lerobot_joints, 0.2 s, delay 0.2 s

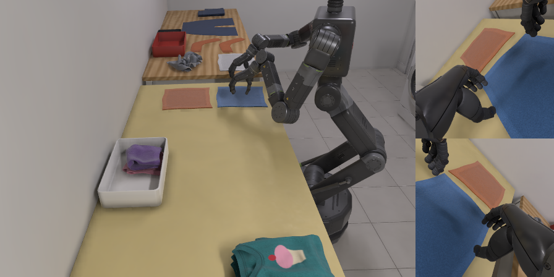R joints 42 45 -55 116 39 -64 30, 456 -134 79, 6 2 -100, 86 50 7, 51, tips 15 14 124, 21 79 126, 4 80 125, -12 80 122, -28 82 109. L joints 21 10 -45 122 -11 -102 45, 399 50 79, 6 2 -100, -100 -7 -7, 50, tips 15 -15 124, 21 -79 125, 4 -79 125, -12 -79 122, -28 -82 109. Torso joints 303. Base. Camera -4 1647 823, 30 -79 -53, -94 -33 -3
{"right_j1.pos": 42.1, "right_j2.pos": 45.5, "right_j3.pos": -54.8, "right_j4.pos": 116.1, "right_j5.pos": 38.7, "right_j6.pos": -64.1, "right_j7.pos": 29.8, "right_grip.pos": 53, "right_thumb_x.pos": 15.0, "right_thumb_y.pos": 14.1, "right_thumb_z.pos": 124.0, "right_index_x.pos": 20.8, "right_index_y.pos": 79.4, "right_index_z.pos": 125.6, "right_middle_x.pos": 4.1, "right_middle_y.pos": 79.8, "right_middle_z.pos": 125.3, "right_ring_x.pos": -12.4, "right_ring_y.pos": 79.6, "right_ring_z.pos": 121.6, "right_little_x.pos": -27.7, "right_little_y.pos": 81.8, "right_little_z.pos": 109.1, "left_j1.pos": 20.8, "left_j2.pos": 9.5, "left_j3.pos": -44.6, "left_j4.pos": 122.4, "left_j5.pos": -11.3, "left_j6.pos": -102.3, "left_j7.pos": 45.3, "left_grip.pos": 52, "left_thumb_x.pos": 15.0, "left_thumb_y.pos": -14.5, "left_thumb_z.pos": 124.2, "left_index_x.pos": 20.9, "left_index_y.pos": -79.4, "left_index_z.pos": 125.4, "left_middle_x.pos": 4.1, "left_middle_y.pos": -79.2, "left_middle_z.pos": 124.9, "left_ring_x.pos": -12.3, "left_ring_y.pos": -79.5, "left_ring_z.pos": 121.8, "left_little_x.pos": -27.8, "left_little_y.pos": -81.5, "left_little_z.pos": 109.2, "t1.pos": 302.9, "forward.pos": 0.0, "left.pos": 0.0, "turn_left.pos": 0.0}

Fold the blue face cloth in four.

{"right_j1.pos": 37.8, "right_j2.pos": 44.1, "right_j3.pos": -56.7, "right_j4.pos": 112.0, "right_j5.pos": 34.9, "right_j6.pos": -58.4, "right_j7.pos": 28.4, "right_grip.pos": 53, "right_thumb_x.pos": 15.0, "right_thumb_y.pos": 14.0, "right_thumb_z.pos": 124.0, "right_index_x.pos": 20.8, "right_index_y.pos": 79.5, "right_index_z.pos": 125.5, "right_middle_x.pos": 4.1, "right_middle_y.pos": 79.8, "right_middle_z.pos": 125.2, "right_ring_x.pos": -12.4, "right_ring_y.pos": 79.7, "right_ring_z.pos": 121.6, "right_little_x.pos": -27.6, "right_little_y.pos": 81.4, "right_little_z.pos": 109.1, "left_j1.pos": 17.1, "left_j2.pos": 10.0, "left_j3.pos": -46.3, "left_j4.pos": 116.6, "left_j5.pos": -13.2, "left_j6.pos": -94.3, "left_j7.pos": 47.9, "left_grip.pos": 52, "left_thumb_x.pos": 15.1, "left_thumb_y.pos": -14.3, "left_thumb_z.pos": 124.2, "left_index_x.pos": 20.9, "left_index_y.pos": -79.5, "left_index_z.pos": 125.4, "left_middle_x.pos": 4.1, "left_middle_y.pos": -79.3, "left_middle_z.pos": 124.8, "left_ring_x.pos": -12.3, "left_ring_y.pos": -79.6, "left_ring_z.pos": 121.8, "left_little_x.pos": -27.7, "left_little_y.pos": -81.7, "left_little_z.pos": 109.1, "t1.pos": 302.9, "forward.pos": 0.0, "left.pos": 0.0, "turn_left.pos": 0.0}
